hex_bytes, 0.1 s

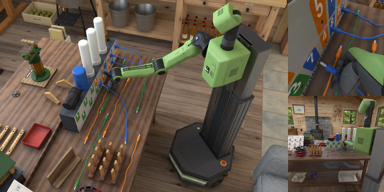R -249 1530 1340, -45 84 -31, 24 45 86, 0, tips 18 37 106, 20 54 108, 6 45 62, -10 44 56. Base. Camera 2345, 0 76 65, 100 0 0

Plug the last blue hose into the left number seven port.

81480282180A80A7FFFFF800800800800800800800800800800800800800800800
